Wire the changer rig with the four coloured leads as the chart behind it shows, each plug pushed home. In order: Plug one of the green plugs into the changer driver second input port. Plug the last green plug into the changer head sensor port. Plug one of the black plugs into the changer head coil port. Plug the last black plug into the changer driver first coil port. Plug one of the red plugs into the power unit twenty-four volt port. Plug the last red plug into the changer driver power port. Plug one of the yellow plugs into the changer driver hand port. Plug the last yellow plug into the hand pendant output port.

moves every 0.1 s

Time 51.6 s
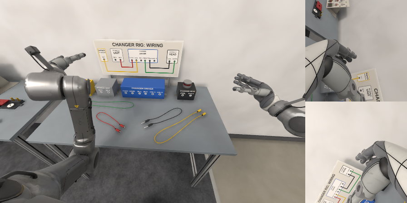C542 R592570358418491556556511582103t509490633i525612635m507613635r489613631e642602231 L416549376527495596591469473104t509510633i525388635m507387635r489387631e428631303 E512542

R499500499 L499501499
B501503501
B503511503
B507522506
B511533508
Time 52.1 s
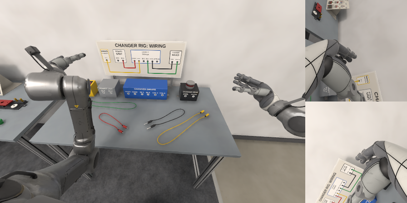C542 R591570359418491556556511582103t509490633i525612635m507613635r489613631e642602231 L415549376527495596591469473104t509510633i525388635m507387635r489387631e428631303 E512542

B513542511
B515550513
B518556515
B519562516
B519564517
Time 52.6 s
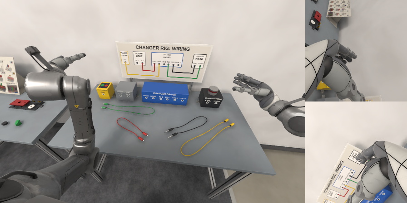C542 R591570359418491556556511582103t509490633i525612635m507613635r489613631e645601229 L415549376527495596591469473104t509510633i525388635m507387635r489387631e431631302 E512542

B520565518
B520564517
B518560516
B516554515
B515547513
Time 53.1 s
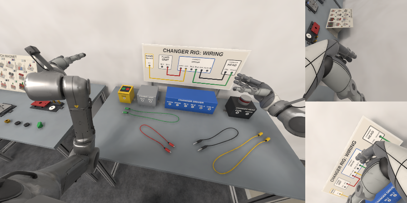C542 R592570358418491557556511582103t509490633i525612635m507613635r489613631e645601229 L416550375527495596591469473104t509510633i525388635m507387635r489387631e431631302 E512542

B512539510
B509529507
B506518505
hold
hold
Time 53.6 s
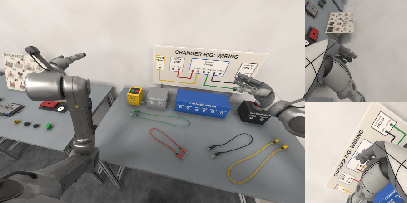C542 R592570358418491557556511582103t509490633i525612635m507613635r489613631e643601230 L416550375527495596591469473104t509510633i525388635m507387635r489387631e429631303 E512542

hold
hold
hold
hold
hold
